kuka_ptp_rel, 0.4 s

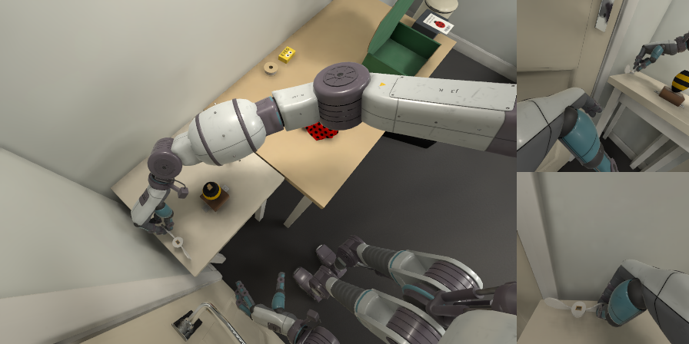R joints 75 -9 -94 54 104 -46 -22, 569 409 857, -36 9 -93, 22 98 1, 0, tips 21 48 153, 25 65 155, 9 53 90. L joints -45 1 10 123 -16 -12 93, 252 296 741, 66 -40 -64, -49 -87 4, 119, tips 21 14 152, 30 -130 154, 6 -130 154. Torso joints 555. Base. Camera 308 281 1611, 26 -26 -93, -67 -74 2

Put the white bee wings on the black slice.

R: PTP_REL {A1 4.25, A2 8.62, A3 -3.76, A4 17.12, A5 -16.38, A6 9.12, A7 31.77}
R: SET_middle({middle_x 0.0, middle_y 0.5, middle_z -4.8})
L: PTP_REL {A1 -0.01, A2 0.16, A3 0.05, A4 -0.13, A5 0.13, A6 0.03, A7 0.09}
